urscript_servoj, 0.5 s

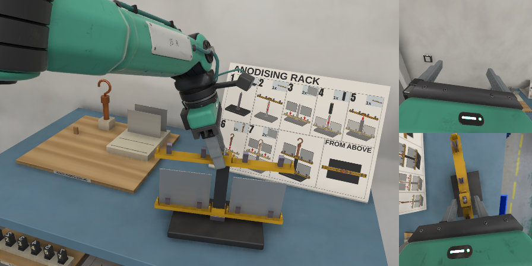R joints 90 113 -107 94 67 -68 -99, 262 -833 175, -1 -36 -93, -100 3 0, 42. L joints 46 70 34 124 -89 85 19, 385 439 743, 94 -34 -7, -34 -94 -1, 110. Torso joints 725. Base. Camera -335 -818 529, 89 4 -46, 8 -99 7
servoj([1.5721, 1.9677, -1.8703, 1.6439, 1.1625, -1.1835, -1.7286]) # right
rq_move(158) # right
servoj([0.8066, 1.2169, 0.5917, 2.1714, -1.5471, 1.4914, 0.3357]) # left
rq_move(0) # left
set_torso([0.725])
set_base([0.000, 0.000, 0.0000])

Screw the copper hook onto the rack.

servoj([1.5673, 1.9846, -1.7781, 1.6870, 1.1787, -1.2761, -1.7371]) # right
rq_move(155) # right
servoj([0.8079, 1.2192, 0.5888, 2.1702, -1.5466, 1.4893, 0.3362]) # left
set_base([0.000, 0.000, -0.0001])
